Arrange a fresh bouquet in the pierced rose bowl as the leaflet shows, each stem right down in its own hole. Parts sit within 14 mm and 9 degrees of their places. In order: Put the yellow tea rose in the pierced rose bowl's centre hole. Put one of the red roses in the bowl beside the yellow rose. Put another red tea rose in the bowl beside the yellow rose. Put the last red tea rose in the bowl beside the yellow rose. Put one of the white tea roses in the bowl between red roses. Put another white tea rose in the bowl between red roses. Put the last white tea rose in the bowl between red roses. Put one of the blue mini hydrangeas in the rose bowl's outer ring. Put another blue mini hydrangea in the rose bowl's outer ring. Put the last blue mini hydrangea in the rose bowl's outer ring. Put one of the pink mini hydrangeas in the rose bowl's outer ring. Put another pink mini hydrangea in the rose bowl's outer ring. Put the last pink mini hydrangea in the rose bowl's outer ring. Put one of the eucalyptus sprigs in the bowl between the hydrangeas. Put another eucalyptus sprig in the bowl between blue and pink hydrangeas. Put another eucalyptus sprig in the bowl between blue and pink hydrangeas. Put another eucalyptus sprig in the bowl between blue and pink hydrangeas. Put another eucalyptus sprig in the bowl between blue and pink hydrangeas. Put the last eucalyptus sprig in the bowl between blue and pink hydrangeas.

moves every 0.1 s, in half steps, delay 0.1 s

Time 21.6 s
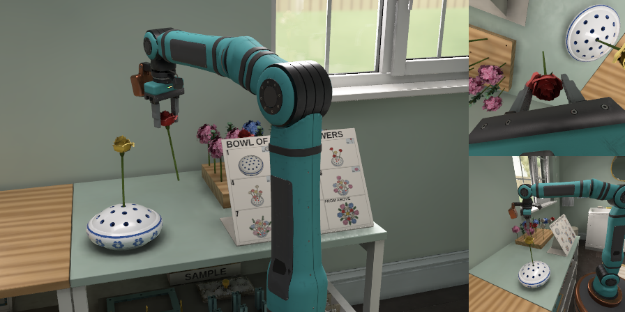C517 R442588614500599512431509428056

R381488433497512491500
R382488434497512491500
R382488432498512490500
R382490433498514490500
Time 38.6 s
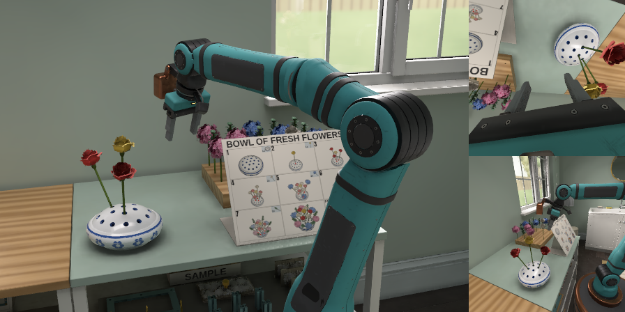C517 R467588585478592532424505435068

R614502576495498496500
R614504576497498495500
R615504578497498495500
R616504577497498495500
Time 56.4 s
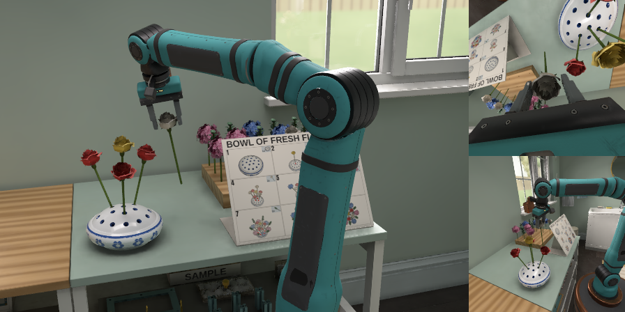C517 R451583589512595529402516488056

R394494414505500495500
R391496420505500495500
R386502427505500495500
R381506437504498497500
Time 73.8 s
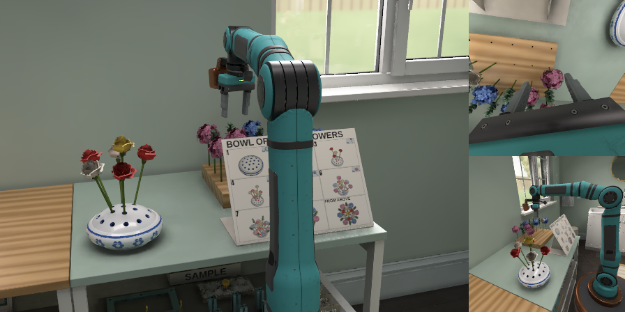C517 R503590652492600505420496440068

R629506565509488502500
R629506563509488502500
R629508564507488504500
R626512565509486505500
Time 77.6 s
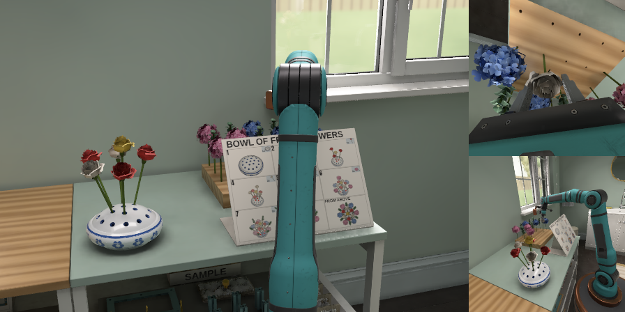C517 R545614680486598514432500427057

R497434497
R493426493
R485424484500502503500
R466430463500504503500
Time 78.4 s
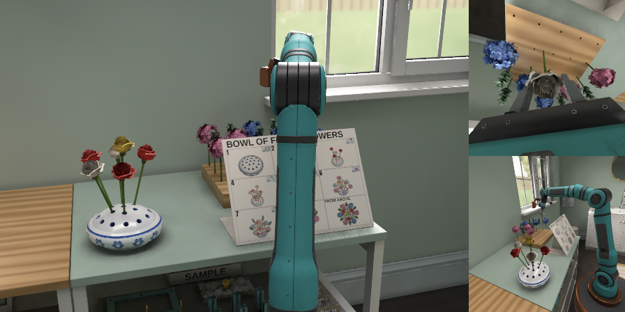C517 R537594672484598514430499429057

R405482399500508508500
R406484399500510508500
R404486400499510510500
R404488400499510510500
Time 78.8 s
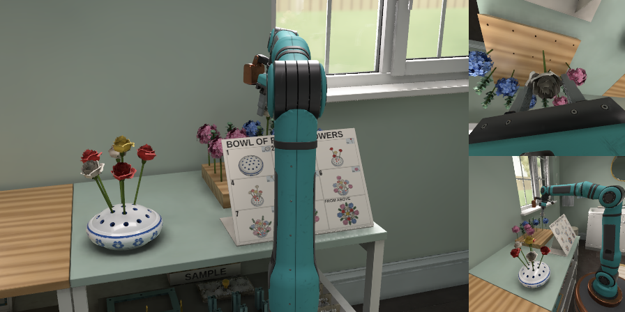C517 R519590653480597516425495434057

R405488399499510510500
R405488398499510510500
R405488398500510510500
R405488398500510510500
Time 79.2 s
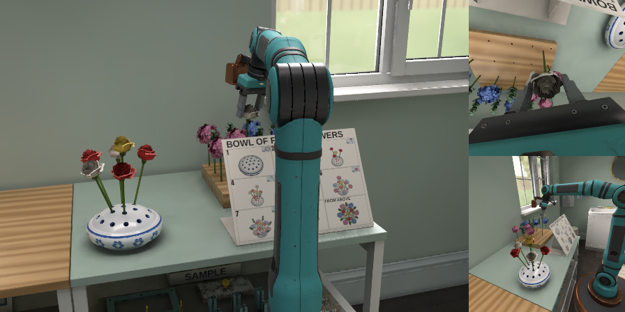C517 R503588636476596517422491438057

R404488398500510510500
R406488399500510510500
R404488401499508509500
R404490400499508509500
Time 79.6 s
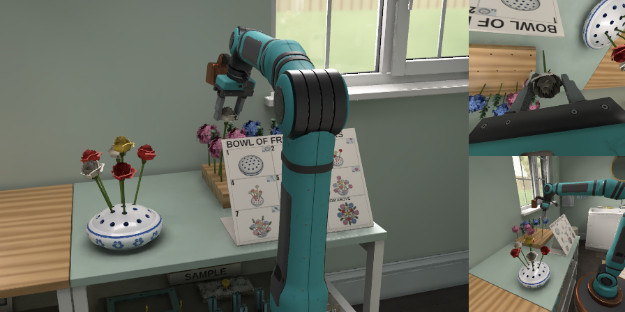C517 R487586619472594519419487443057

R404490400499508509500
R405490398501510510500
R404490399501510510500
R403492399501510510500
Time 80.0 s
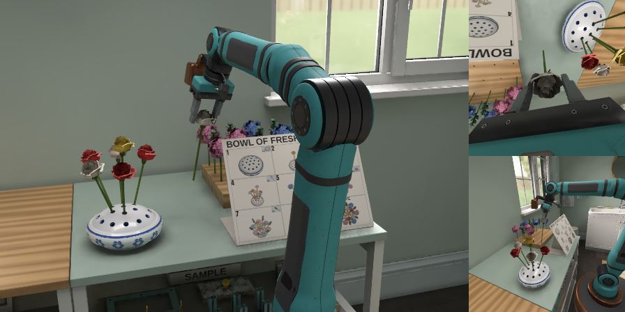C517 R473584604469593520417484447057

R403494401499510509500
R402502403499508509500
R405510409500508509500
R415524423498506508500
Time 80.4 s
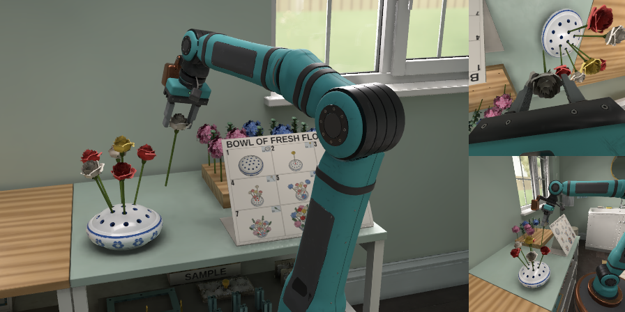C517 R456583588466591522414480453057

R428536443499506506500
R451540465
R471538483
R486524493
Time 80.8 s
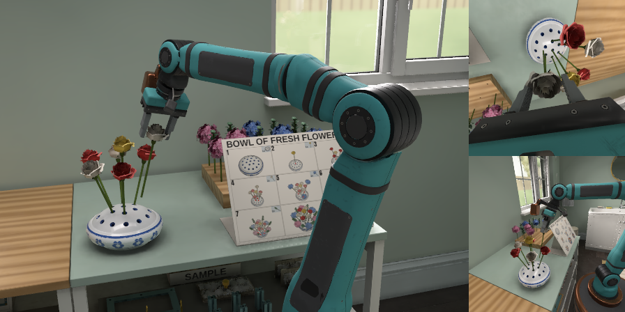C517 R443589577464590523413477456057

hold
hold
hold
R495514497499500502500
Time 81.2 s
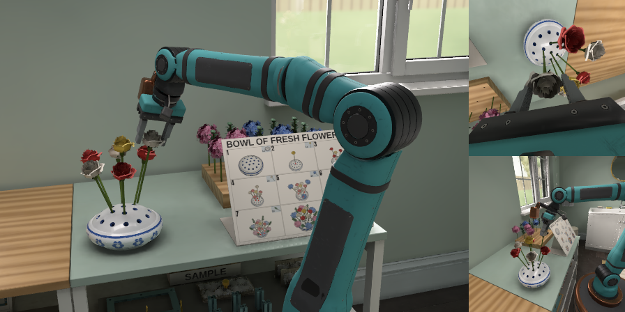C517 R442591576463590523414476456057

R489528499
R487540500
R487542500
R487548500
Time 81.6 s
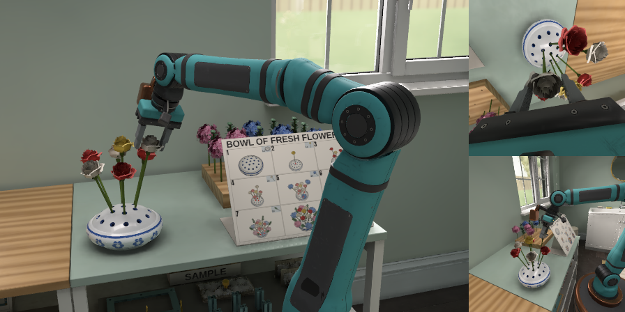C517 R440596577463590523414475456057

R484554501
R484552501
R487544500
R492528498
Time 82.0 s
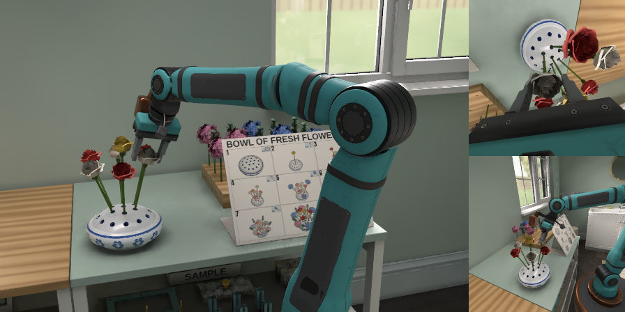C517 R438605578463590523414475456057

R496520498
hold
hold
hold
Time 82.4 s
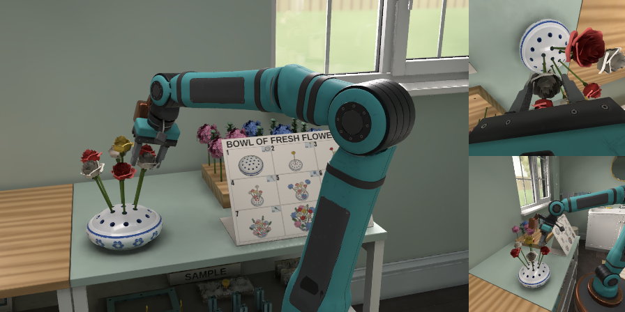C517 R437607578462590523414475456057

R496506498500500500512
hold
hold
hold
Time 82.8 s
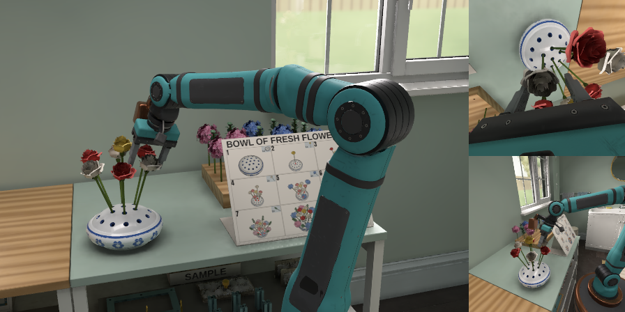C517 R437607578462590522414475456069

R502496496
R505482494
R512466495
R518446496
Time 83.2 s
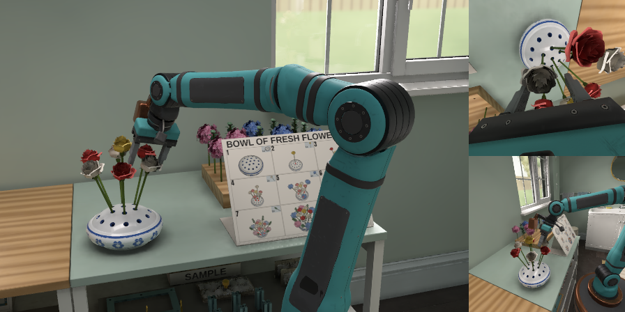C517 R438605577462590522414475456069

R525434504498498499500
R535434524499496497500
R545442548500494496500
R555460576501492494500
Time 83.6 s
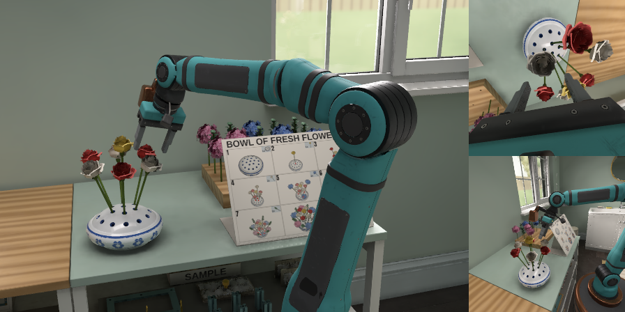C517 R442595580463590522414475455069

R562476596501488494500
R566490609502486492500
R567498617502486492500
R567502617502488492500
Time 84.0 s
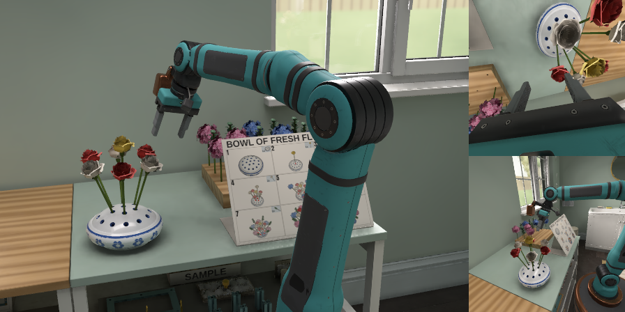C517 R454590599465592519417479448069

R567506618501488491500
R567508616501488491500
R568508617501488491500
R567510616503488492500
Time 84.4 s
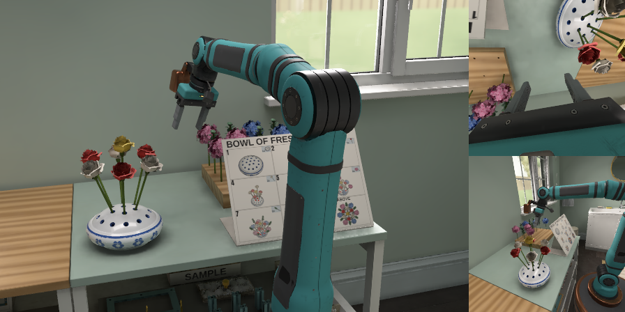C517 R464591617467593517420482442069

R565508617503486492500
R566510618503486490500
R566510616502486491500
R566510617502488491500
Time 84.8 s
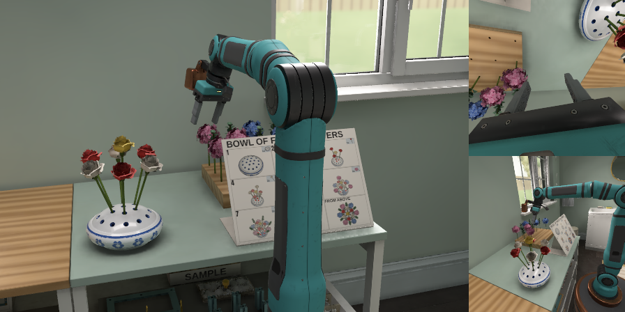C517 R477592640471594515425487435069

R567508616502488491500
R567508617502488491500
R566510616503486491500
R566510616503486491500
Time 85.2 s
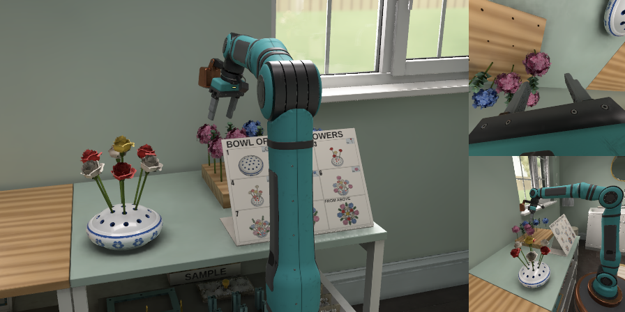C517 R488594660474596513430491429069

R566510618503486492500
R566510616502488490500
R567510618500488492500
R566512618501488492500
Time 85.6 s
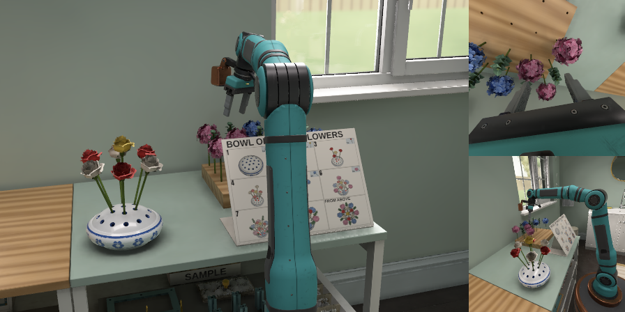C517 R499595681478597512435494424069

R566512617502486493500
R564516616504486492500
R561522613502488493500
R552534603502490493500
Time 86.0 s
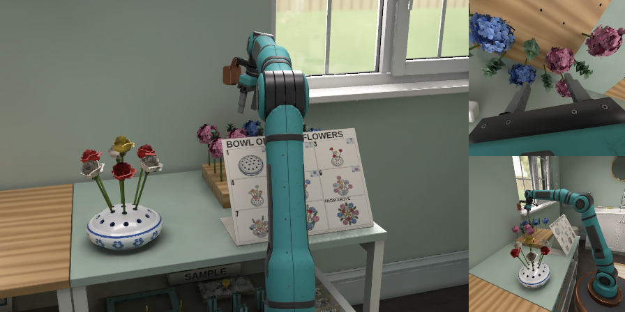C517 R510598701481598511442498419069

R542542588501490494500
R525542560
R514536534502496496500
hold
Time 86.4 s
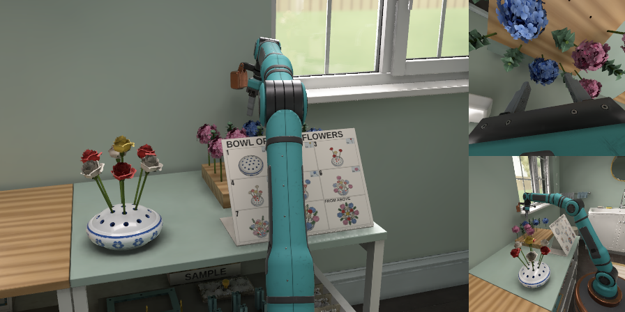C517 R516604713482598510445499416069

R501508502
R499502498
hold
hold
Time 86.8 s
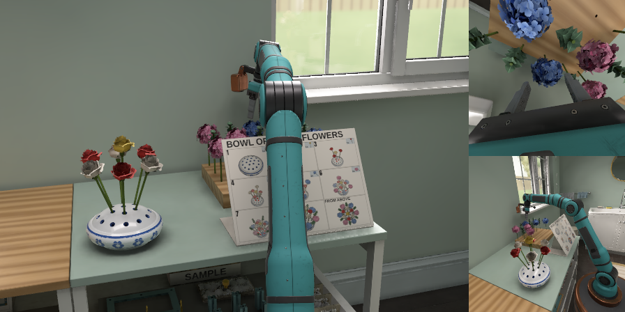C517 R516606714483598511445500416069

R497512499500500500526
R494528502
R489554505
R486572507
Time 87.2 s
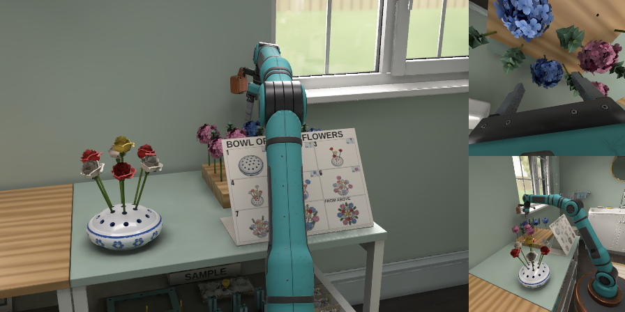C517 R515610715483598511445500416095

R484580505
R486576504
R489560502
R492540503
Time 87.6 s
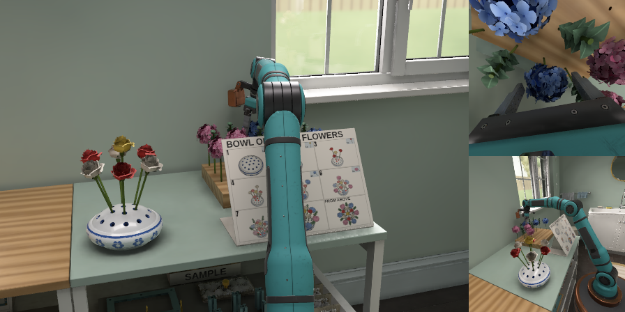C517 R513622716483598511445500416095

R496522501
hold
hold
hold
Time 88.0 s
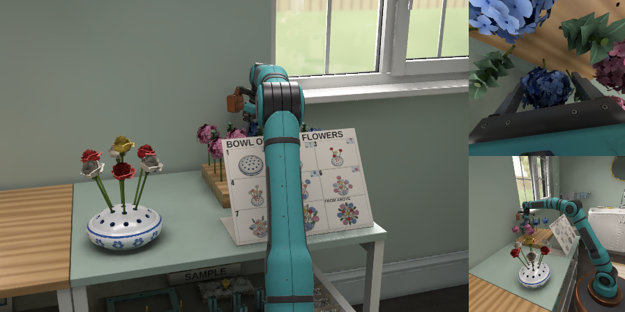C517 R512625717483598511445500416095

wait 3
R502500499
hold
hold
R501500497500500500479
hold
hold
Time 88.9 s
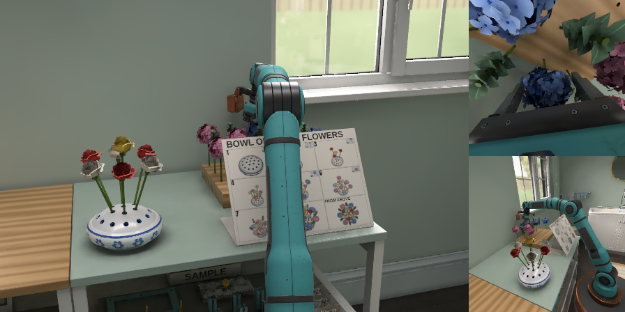C517 R512626717483598511445500416093

hold
R501490497
R501472497
R501452497
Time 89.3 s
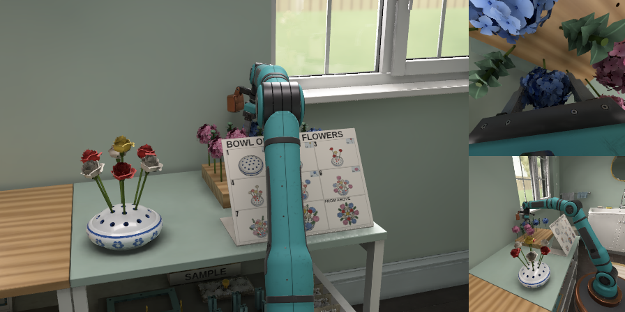C517 R512624717483598511445500416076

R501434497
R497420495
R490404488501502497500
R476392475501502494500
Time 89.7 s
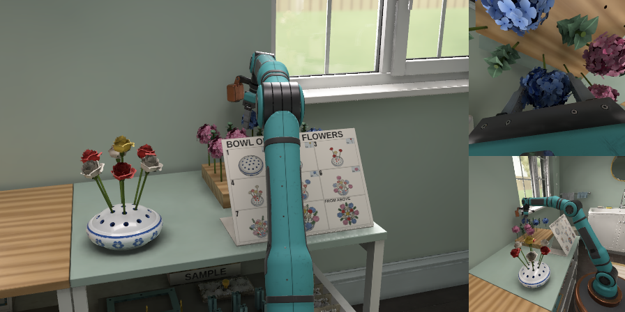C517 R512611716484598511445500416076

R461386459503504491500
R447388446504506488500
R439394437506508487500
R428400433507508485500
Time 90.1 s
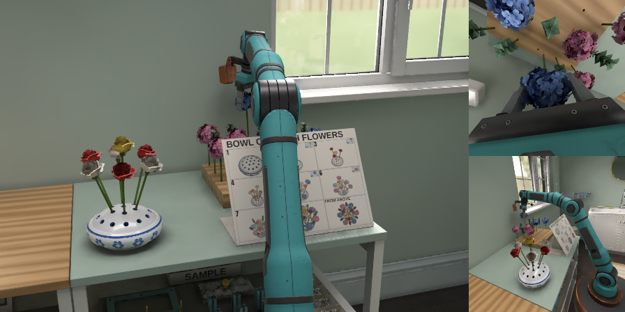C517 R504592709490599513443505418076

R420410434507508485500
R408420431506508488500
R402432431506510491500
R396444425504510492500
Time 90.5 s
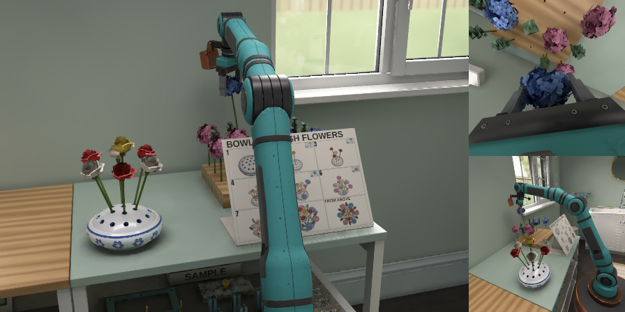C517 R489578697499598518439513422076

R393456421504508495500
R391468418503508495500
R391480414503508495500
R393492410502510493500
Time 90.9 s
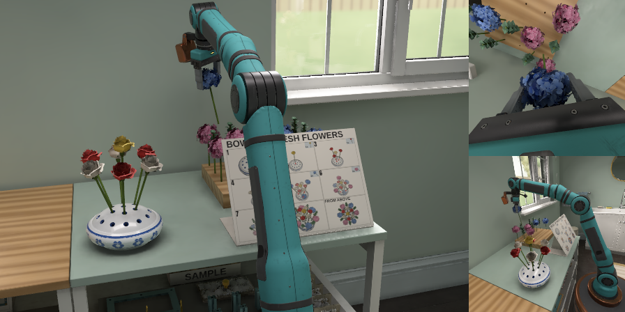C517 R473572686503598519436517425076

R395502406500510494500
R397510404500510494500
R401516403502508496500
R401520403502508496500
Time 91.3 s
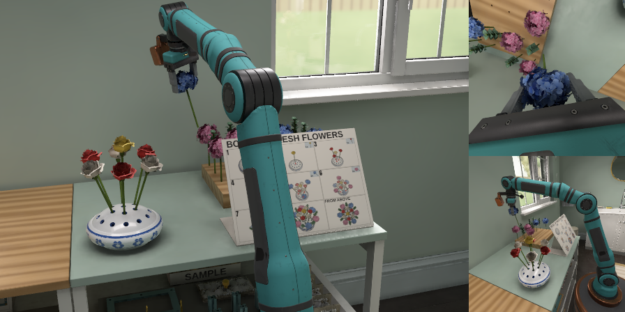C517 R454572670508598520433520429076

R403522402503508494500
R401522401503510494500
R401524401503510494500
R402524402503510494500
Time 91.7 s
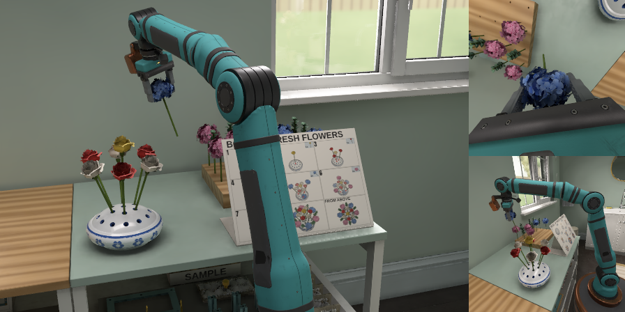C517 R435576652514597522429525434076

R403528401504510493500
R403526401504510493500
R403528401505510494500
R405528402505508494500
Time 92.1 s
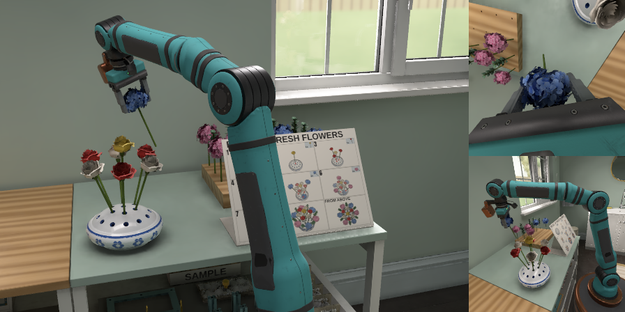C517 R418581635519595523427530439076

R405530402506508492500
R405530402506508492500
R405530401508510493500
R407532401509510492500
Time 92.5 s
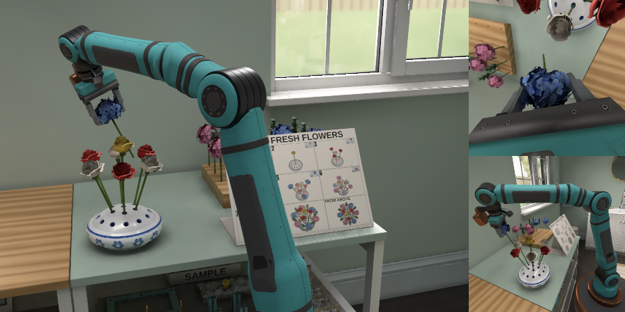C517 R402586619525593526425536444076

R408532399509510492500
R410534399509510491500
R416536397509510491500
R424538391509510490500
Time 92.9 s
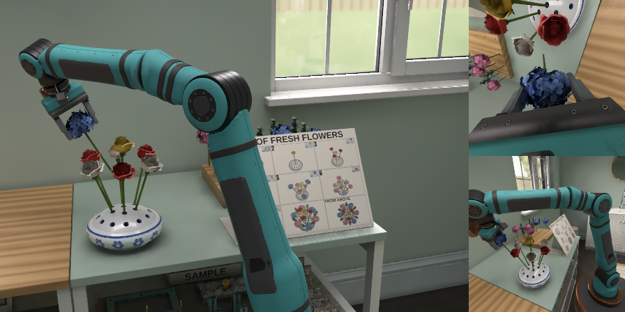C517 R388591604531590530424542450076

R436542385508510488500
R453546379508510486500
R472552376507512485500
R489556387507510488500
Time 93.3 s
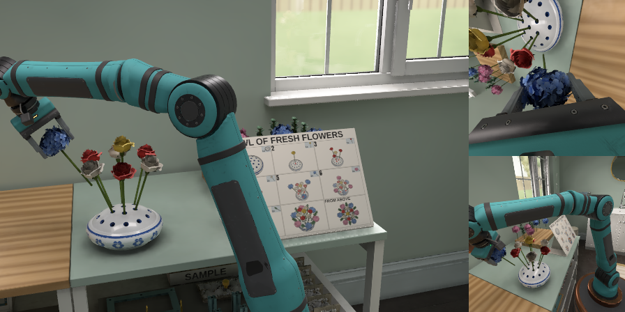C517 R377598585539586532425550457076

R507558410506508490500
R518556441504506493500
R523548469
R520534488
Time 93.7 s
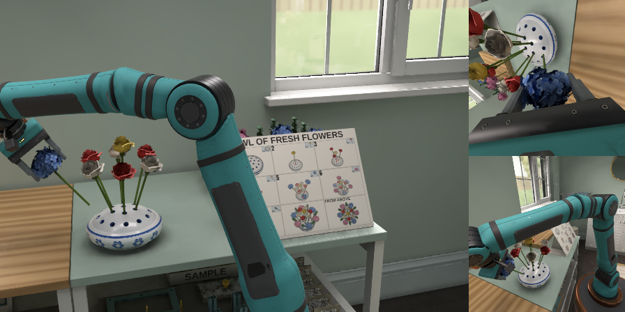C517 R378608571546582534426556463076

hold
hold
hold
R501500498
hold
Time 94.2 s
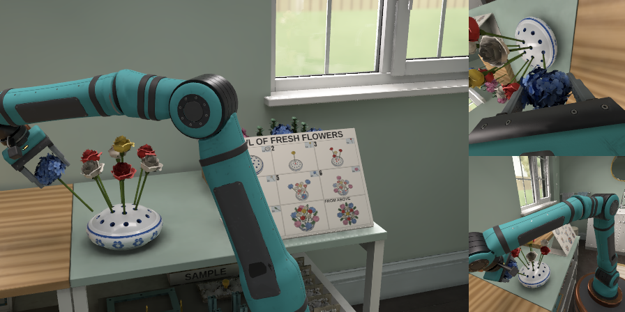C517 R379611570546582533426556463076

R505506498
R513516500499500502500
R521526502
R525530504
R527536505
